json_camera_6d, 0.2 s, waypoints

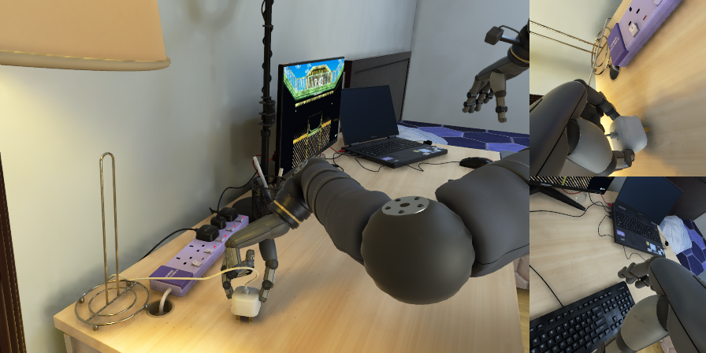R 517 -151 916, -2 94 34, -16 -34 93, 96, tips 15 -12 123, 21 106 124, 4 106 125, -13 107 122, -28 104 102. L -31 193 652, -7 99 -13, 99 6 -10, 24, tips 13 -19 125, 14 -73 125, 6 -44 65, -10 -43 57, -21 -41 52. Camera 452, 2 -94 -34
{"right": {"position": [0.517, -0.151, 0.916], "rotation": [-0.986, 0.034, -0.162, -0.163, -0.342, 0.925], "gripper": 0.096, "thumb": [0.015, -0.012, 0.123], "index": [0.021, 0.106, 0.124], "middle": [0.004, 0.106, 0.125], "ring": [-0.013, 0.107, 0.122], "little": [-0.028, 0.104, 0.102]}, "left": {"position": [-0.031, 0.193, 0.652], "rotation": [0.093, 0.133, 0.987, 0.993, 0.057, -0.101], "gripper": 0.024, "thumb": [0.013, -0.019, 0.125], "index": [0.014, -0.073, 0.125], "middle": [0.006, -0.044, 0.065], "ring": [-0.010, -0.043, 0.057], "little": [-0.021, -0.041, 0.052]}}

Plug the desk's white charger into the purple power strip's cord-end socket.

{"right": {"position": [0.516, -0.151, 0.916], "rotation": [-0.986, 0.035, -0.162, -0.164, -0.342, 0.925], "gripper": 0.096, "thumb": [0.015, -0.012, 0.123], "index": [0.021, 0.106, 0.124], "middle": [0.004, 0.106, 0.125], "ring": [-0.013, 0.107, 0.122], "little": [-0.028, 0.104, 0.102]}, "left": {"position": [-0.032, 0.197, 0.651], "rotation": [0.110, -0.187, 0.976, 0.993, 0.061, -0.100], "gripper": 0.009, "thumb": [0.015, -0.029, 0.123], "index": [0.016, -0.065, 0.124], "middle": [0.006, -0.044, 0.065], "ring": [-0.010, -0.043, 0.058], "little": [-0.021, -0.041, 0.052]}}
